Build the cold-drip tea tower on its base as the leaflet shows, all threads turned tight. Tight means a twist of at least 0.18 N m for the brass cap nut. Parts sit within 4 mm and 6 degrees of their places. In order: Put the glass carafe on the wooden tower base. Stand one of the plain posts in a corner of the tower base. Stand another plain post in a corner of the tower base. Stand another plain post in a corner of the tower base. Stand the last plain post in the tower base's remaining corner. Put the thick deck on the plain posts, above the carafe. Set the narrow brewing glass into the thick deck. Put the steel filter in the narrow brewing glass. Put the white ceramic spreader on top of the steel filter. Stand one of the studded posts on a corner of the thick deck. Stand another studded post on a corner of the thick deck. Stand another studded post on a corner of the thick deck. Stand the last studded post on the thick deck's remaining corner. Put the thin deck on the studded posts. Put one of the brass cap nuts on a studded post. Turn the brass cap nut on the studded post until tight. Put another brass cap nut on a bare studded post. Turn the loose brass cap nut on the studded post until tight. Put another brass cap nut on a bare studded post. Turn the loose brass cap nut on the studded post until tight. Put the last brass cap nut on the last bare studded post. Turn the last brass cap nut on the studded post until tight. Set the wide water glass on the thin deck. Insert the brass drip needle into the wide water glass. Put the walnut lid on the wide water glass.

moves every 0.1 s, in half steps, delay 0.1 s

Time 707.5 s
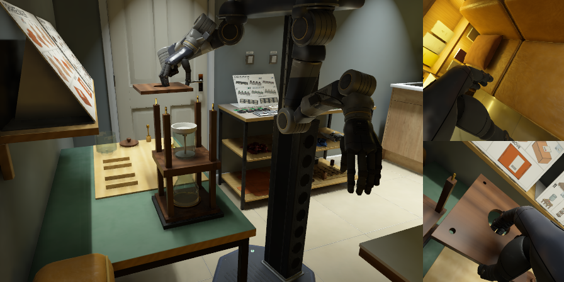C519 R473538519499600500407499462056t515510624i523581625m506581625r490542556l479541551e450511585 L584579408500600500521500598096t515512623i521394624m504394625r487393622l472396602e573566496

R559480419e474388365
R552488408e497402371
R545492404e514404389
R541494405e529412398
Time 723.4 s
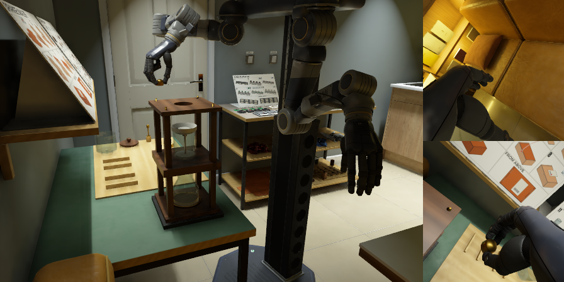C519 R456534504500600501412500453018t515530624i524563625m506562625r490542556l478542551e449486590 L584579408500600500521500598096t515512623i521394624m504394625r487393622l472396602e573566496

R505494426498464500500e494504459
R504498428498464500500e496508457
R504504432500466500500e496512459
R503512438498470500500e497518462
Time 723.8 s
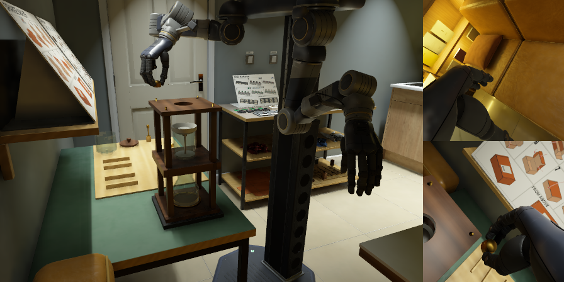C519 R456533488500600501428500431018t515530624i524563625m506562625r490542556l478542551e447486581 L584579408500600500521500598096t515512623i521394624m504394625r487393622l472396602e573566496

R504524460498480500500e498520478 Le500496502
R501530484498486500500
R500520498498474502500
R500506504498456502500
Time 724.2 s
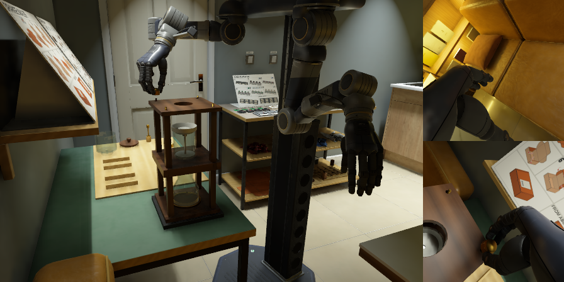C519 R457538480500600501441501420018t515530624i524563625m506562625r490542556l478542551e447490576 L584579408500600500521500598096t515512623i521394624m504394625r487393622l472396602e573566496

R502498504500438500500e501506534
R502498502500426498500
R500498502500420500500e502528518
R502500502498420500500
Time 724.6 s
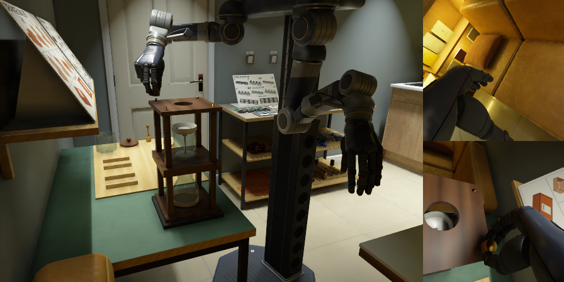C519 R457538480500600501486501401018t515530624i524563625m506562625r490542556l478542551e447493582 L584579408500600500521500598096t515512623i521394624m504394625r487393622l472396602e573566496

R502498500498418500500t502514496r499501499
R502498500500410500500e500532458
R502500502500406502500
R502500500500406502500
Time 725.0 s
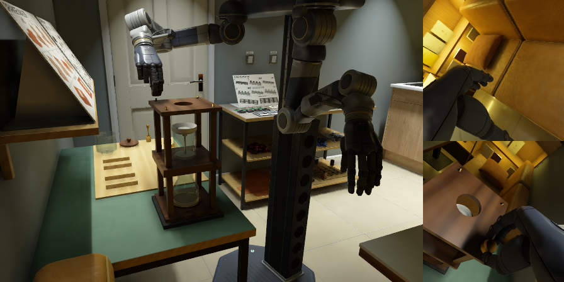C519 R456538480500600500549500413018t515530624i524563625m506562625r490543556l478542551e447501578 L584579408500600500521500598096t515512623i521394624m504394625r487393622l472396602e573566496

R504498500500406500500e503490416
R504498500500406500500e506468408
R502498502500410502500
R502498502500418502500
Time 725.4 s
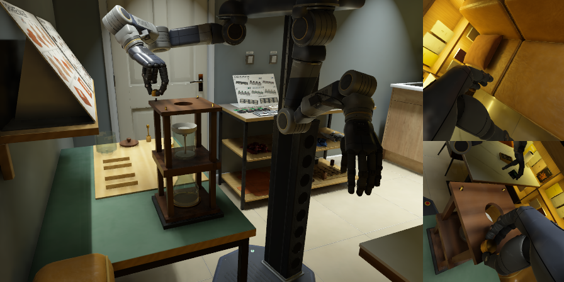C519 R457538480500600500594500466018t515530624i524563625m506562625r490543556l478542551e448500561 L584579408500600500521500598096t515512623i521394624m504394625r487393622l472396602e573566496

R502498502500438500500
R502498502502470500500
hold
hold
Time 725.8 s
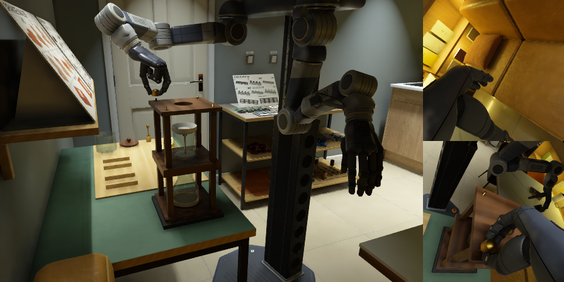C519 R457538479501600500600499502018t515530624i524563625m506562625r490543556l478542551e451497547 L584579408500600500521500598096t515512623i521394624m504394625r487393622l472396602e573566496

hold
hold
R502500504
hold
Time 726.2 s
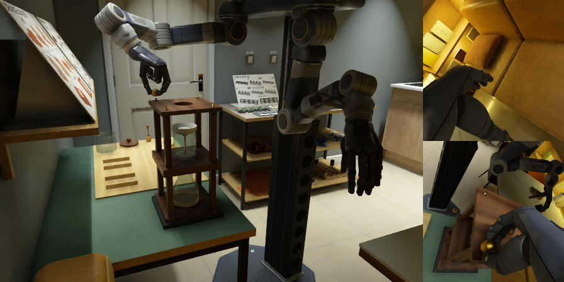C519 R457538480500600500600500501018t515530624i524563625m506562625r490543556l478542551e451497547 L584579408500600500521500598096t515512623i521394624m504394625r487393622l472396602e573566496

hold
hold
Re500488502
Re497470506
Re498464504
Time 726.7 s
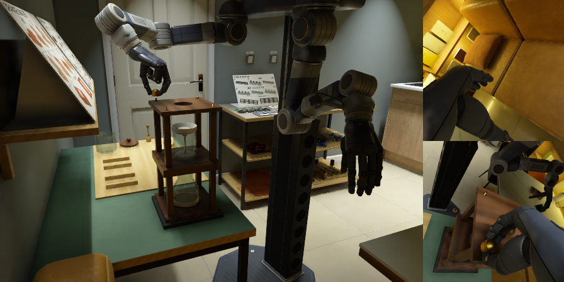C519 R457538480500600500600500501018t515530624i524563625m506562625r490543556l478542551e451496547 L584579408500600500521500598096t515512623i521394624m504394625r487393622l472396602e573566496

Re498456504
Re502458500
Re504460500
hold
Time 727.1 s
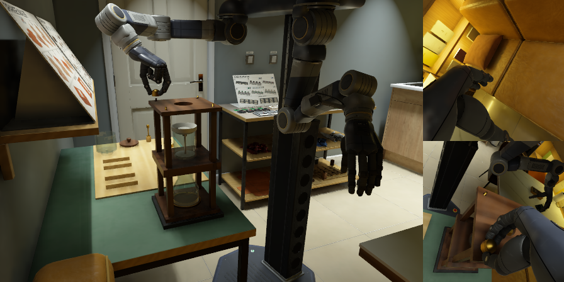C519 R457539480500600500600500501018t515530624i524563625m506562625r490543556l478542551e451488548 L584579408500600500521500598096t515512623i521394624m504394625r487393622l472396602e573566496

hold
hold
hold
R502506502
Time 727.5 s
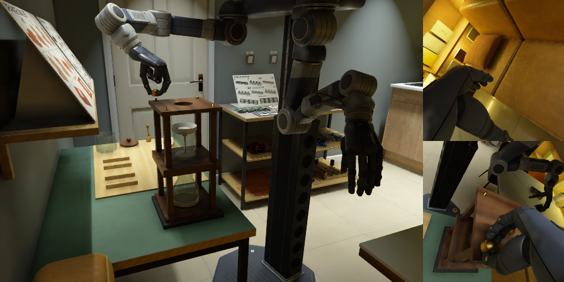C519 R457538480500600500600500501018t515530624i524563625m506562625r490543556l478542551e451485548 L584579408500600500521500598096t515512623i521394624m504394625r487393622l472396602e573566496

R500510502498500502500
R500510502
R502508504
R504508504
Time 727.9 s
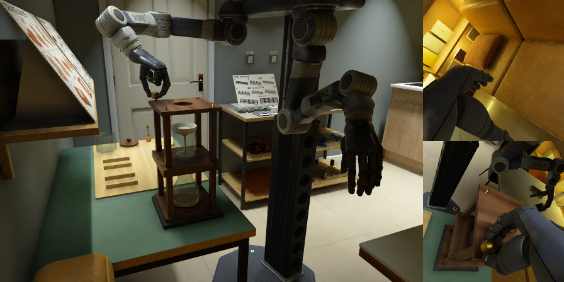C519 R456541480500600499600500501018t515530624i524563625m506562625r490543556l478542551e451486549 L584579408500600500521500598096t515512623i521394624m504394625r487393622l472396602e573566496

R502510502
hold
hold
hold
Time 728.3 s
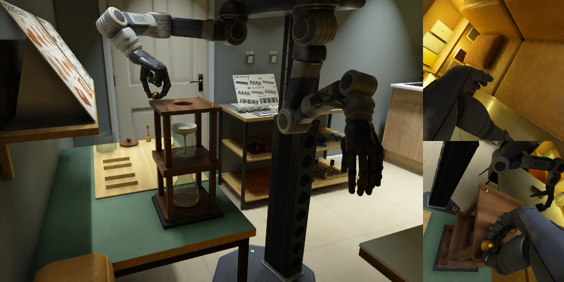C519 R457541480500600499600500501018t515530624i524563625m506562625r490543556l478542551e451487548 L584579408500600500521500598096t515512623i521394624m504394625r487393622l472396602e573566496

R502498504
R502486504
R503478506
R505480508
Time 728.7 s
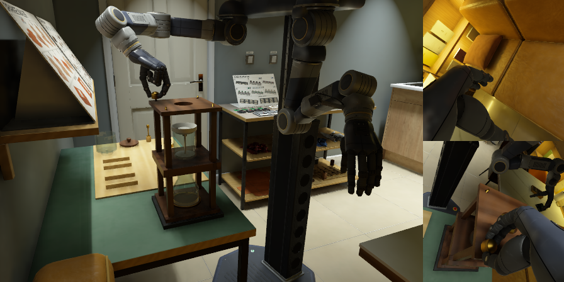C519 R456540480500600500600500501018t515530624i524564625m506562625r490543556l478542551e451487549 L584579408500600500521500598096t515512623i521394624m504394625r487393622l472396602e573566496

R503486506
hold
hold
hold
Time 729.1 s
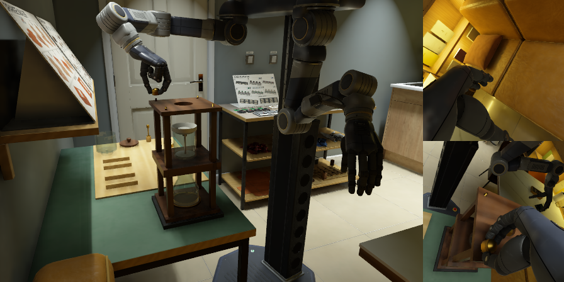C519 R457538481500600499600500501018t515530624i524564625m506562625r490543556l478542551e451486550 L584579408500600500521500598096t515512623i521394624m504394625r487393622l472396602e573566496

R502500502496500500500e499494506
R502502502490500499500
R500502504484500497500
R500504504484500497500
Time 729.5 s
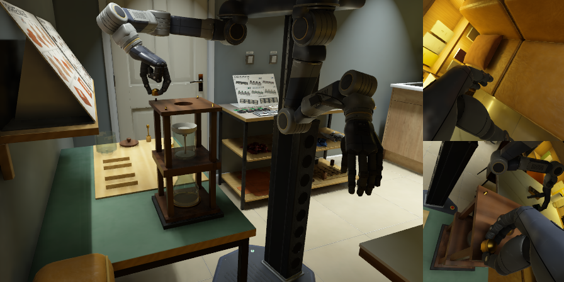C519 R457538480500600495600500501018t515530624i524564625m506562625r490543556l478542551e450485551 L584579408500600500521500598096t515512623i521394624m504394625r487393622l472396602e573566496

R500508504490500499500
R502510502494500499500
R502510500
R502508502
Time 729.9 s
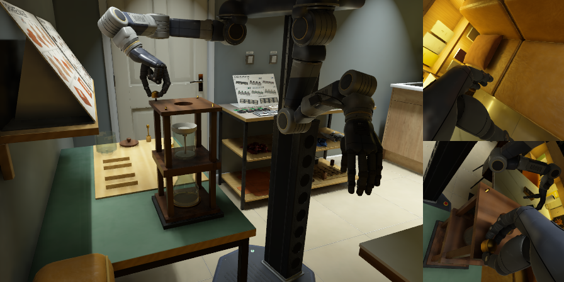C519 R456540480502599487600499501018t515530624i524564625m506562625r490543556l478542551e449487555 L584579408500600500521500598096t515512623i521394624m504394625r487393622l472396602e573566496

R502508502
R502508502
hold
hold
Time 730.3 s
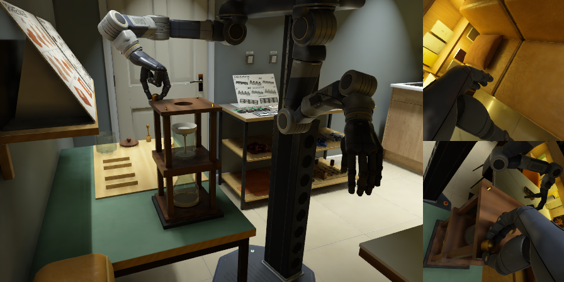C519 R456542480502599487600499501018t515530624i524564625m506563625r490543556l478542551e449489555 L584579408500600500521500598096t515512623i521394624m504394625r487393622l472396602e573566496

R502500502
Re500516496 Le500500498
Re500534496 Le500500498
Re502546496
Re505544492 Le502500500
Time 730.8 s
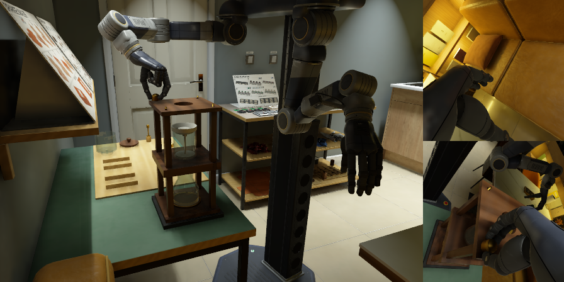C519 R456542480502599487600499501018t515530624i524564625m506563625r490543556l478542551e449492555 L584579408500600500521500598096t515512623i521394624m504394625r487393622l472396602e573566496

Re505542490
Re507540493
R502500500504506500500
R502500500508516501500
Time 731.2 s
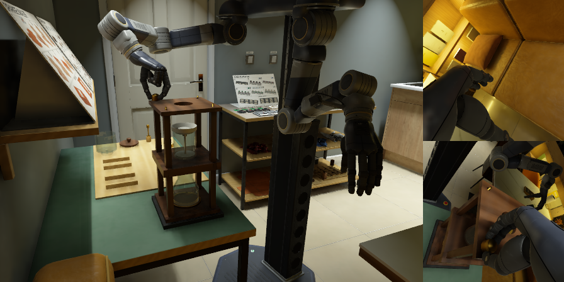C519 R456542480502599487600499501018t515530624i524564625m506563625r490543556l478542551e449502554 L584579408500600500521500598096t515512623i521394624m504394625r487393622l472396602e573566496

R502500502508524501500e495494508
R502500502508528501500
R502500502508530501500
R502500500508532499500
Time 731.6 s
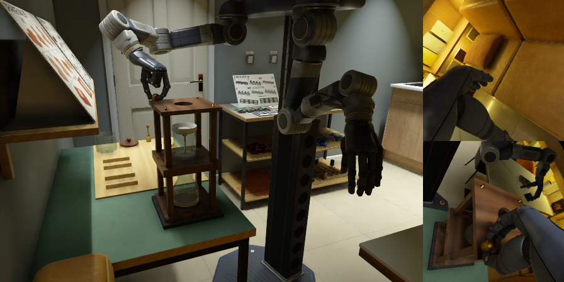C519 R456542480499600494598500482018t515530624i524564625m506563625r490543556l478542551e449502557 L584579408500600500521500598096t515512623i521394624m504394625r487393622l472396602e573566496

R502500500506532499500
R502500502506534499500
R502500502504546498500t503513496
R502500502502560500500
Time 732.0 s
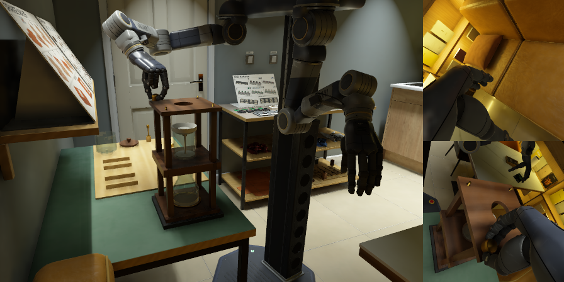C519 R456542480500600499592500461018t515530624i524564625m506563625r490543556l478542551e448503561 L584579408500600500521500598096t515512623i521394624m504394625r487393622l472396602e573566496

R502498504500576500500
R504498504498590500500e499506578
R504498502498594500500
R502496500500594500500e499472556
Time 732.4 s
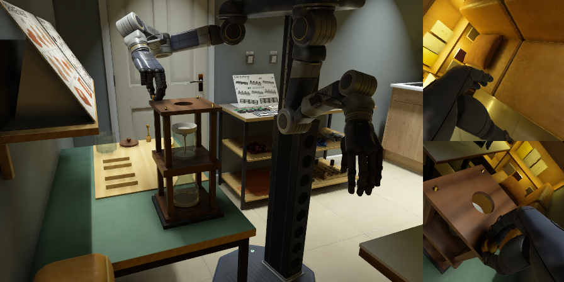C519 R456542480500600500557501418018t516530624i524564625m506562625r490543556l478542551e448505575 L584579408500600500521500598096t515512623i521394624m504394625r487393622l472396602e573566496

R502496498500590500500e497450538
R502496498498586500500e499470514
R502496498498584500500
R502496500500586500500
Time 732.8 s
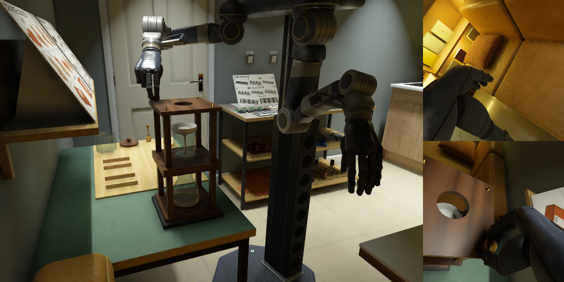C519 R456542480500600500484500401018t516530624i524564625m506562625r490543556l478542551e447498583 L584579408500600500521500598096t515512623i521394624m504394625r487393622l472396602e573565497

R502498502500588500500
R504498502500592500500
R504498502500596500500e500482414
R504500502500598500500
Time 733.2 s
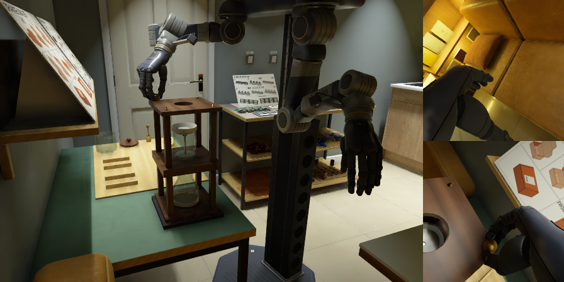C519 R457542480500600500432500427018t516530624i524564625m506562625r490543556l478542551e447495574 L584579408500600500521500598096t515512623i521394624m504394625r487393622l472396602e573565497

R504500502502600500500
R506500501502600500500e521474395 Le500498500
R506500503502598500500e531434400
R502500502504598500500e538420411
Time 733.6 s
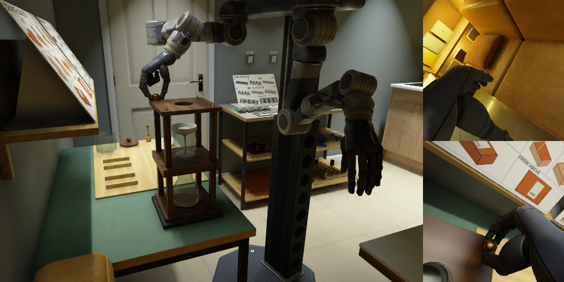C519 R457542480500600499400500492018t516530624i524564625m506562625r490543556l478542551e449492553 L584579408500600500521500598096t515512623i521394624m504394625r487393622l472396602e573566496

R502500502502598498500e545424420
R502500502502600498500e551436428
R500500502502596498500e550452436
R500498502500586500500e545464448
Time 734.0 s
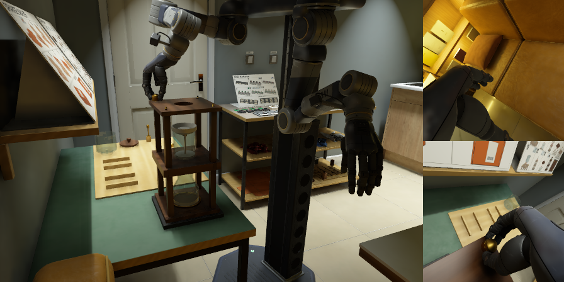C519 R457543480500600500421500562018t516530624i524564625m506562625r490543556l478542551e458476536 L584579408500600500521500598096t515512623i521394624m504394625r487393622l472396602e573566496

R498498502500568500500e531484465
R500498502500534500500
R502500504500508500500
hold
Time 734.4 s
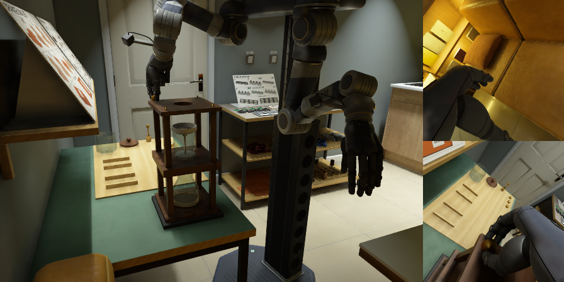C519 R457542480500600501460499591018t516530624i524564625m506562625r490543556l478542551e465471528 L584579408500600500521500598096t515512623i521394624m504394625r487393622l472396602e573566496

hold
Rt501508498i500495499m500497499
R500498502500494500500t500501500i500499500m500499500
R500496502500486500500t500499500i500501500m500501500
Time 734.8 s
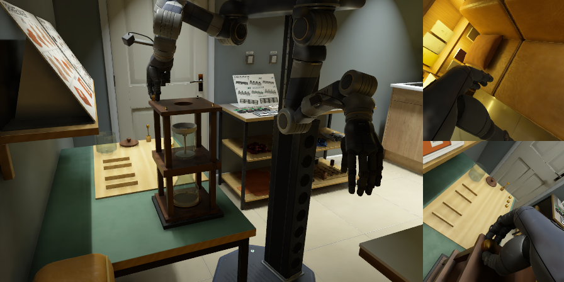C519 R457542480500600500460500591018t516530624i524564625m506562625r490543556l478542551e465471528 L584579408500600500521500598096t515512623i521394624m504394625r487393622l472396602e573566496

R502492504498472500500t500498500i499503500m500503500
R504492504498442500500t500497500i500504500m500504500e494468526
R504494504500414500500t500495500i500505500m500506500r500499501l500499501e493458536
R504498504500404500500m500505500r500499502
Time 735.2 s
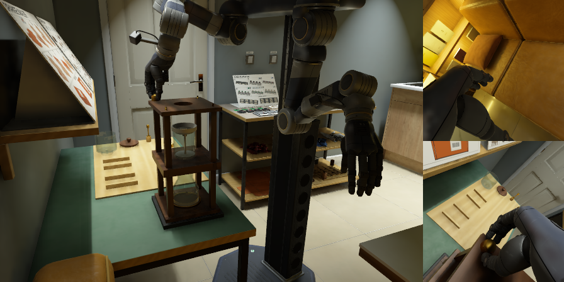C519 R457542480500600500438500578024t516527624i524567626m506566625r490543556l478542551e464468531 L584579407500600500521500598096t515512623i521394624m504394625r487393622l472396602e573566496

R504498504500402500500r500500505l501498505e470484562
R502498504500400500500r500499504l501499503e455510576
R500498504500400500500t499500500r500499507l501499505e448534590
R498498502498400500500l500499504
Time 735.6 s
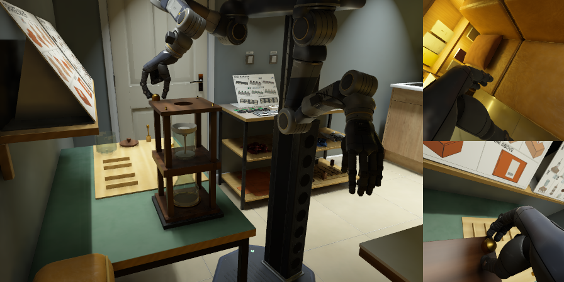C519 R457541480500600501401500514032t516523624i524570626m506570625r490542560l478540555e458464545 L584579408500600500520500598096t515512623i521394624m504394625r487393622l472396602e573566496

R498498502498400500500r500499504l500499504
R500496502500402500500r500500502e481506599
R502498500500404500500r500500501
R502498500498412498500e491520580
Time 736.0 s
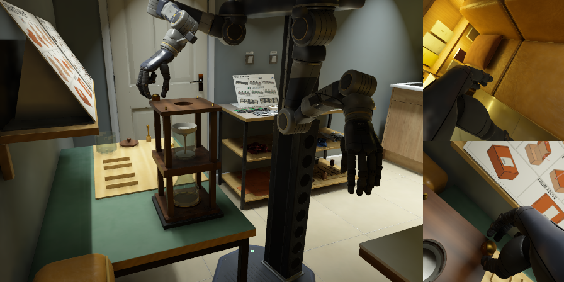C519 R457541480500600501419500442032t515523624i524570626m506571625r490540566l478539559e451468566 L584579408500600500521500598096t515512623i521394624m504394625r487393622l472396602e573566496

R502500502498420498500
R502500502498426500500
R502502502500430500500
R500502502500432498500e492552519
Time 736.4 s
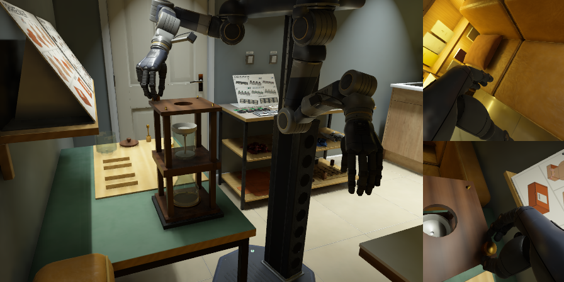C519 R457541480499600500469500405032t515523624i524570626m506571625r490540566l478539559e449474581 L584579408500600500521500598096t515512623i521394624m504394625r487393622l472396602e573566496

R502502502500428498500e492556505
R502500502500424500500
R502502502500420500500
R500504502500412500500e494554451
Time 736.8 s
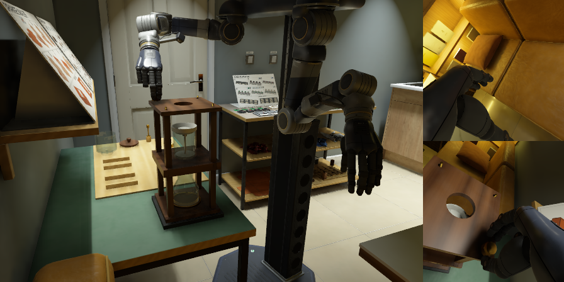C519 R457541480500600500523500403032t515523624i524571626m506571625r490540566l478539559e447486582 L584579408500600500521500598096t515512623i521394624m504394625r487393622l472396602e573566496

R500502502500402502500
R500502500500398502500e504522412
R502504500500400500500 Le500500500
R502504500500408500500
